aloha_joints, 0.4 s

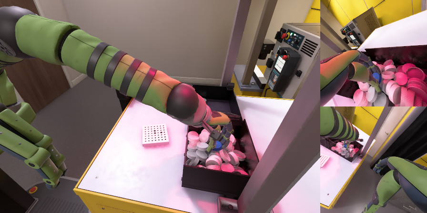R joints -61 20 -39 116 -43 28 55, 568 -74 278, 0 0 -100, 100 0 0, 118, tips 15 -28 141, 23 110 144, 6 110 144. L joints -23 74 -39 51 -29 39 78, 892 208 59, 11 6 -99, -70 -70 -12, 42, tips 15 -13 146, 23 -69 143, 6 -70 144. Torso joints 516. Camera 803 -155 468, -19 78 -59, 98 21 -4
[-0.397, 1.297, -0.678, 0.898, -0.501, 0.679, 1.354, 0.35, 0.015, -0.013, 0.146, 0.023, -0.069, 0.143, 0.006, -0.070, 0.144, -1.072, 0.344, -0.685, 2.020, -0.756, 0.487, 0.963, 1.00, 0.015, -0.028, 0.141, 0.023, 0.110, 0.144, 0.006, 0.110, 0.144, 0.516]

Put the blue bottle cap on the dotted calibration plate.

[-0.424, 1.229, -0.679, 0.946, -0.502, 0.693, 1.327, 0.32, 0.015, -0.014, 0.146, 0.023, -0.067, 0.144, 0.006, -0.069, 0.144, -1.072, 0.343, -0.685, 2.020, -0.756, 0.487, 0.963, 1.00, 0.015, -0.028, 0.141, 0.023, 0.110, 0.144, 0.006, 0.110, 0.144, 0.516]
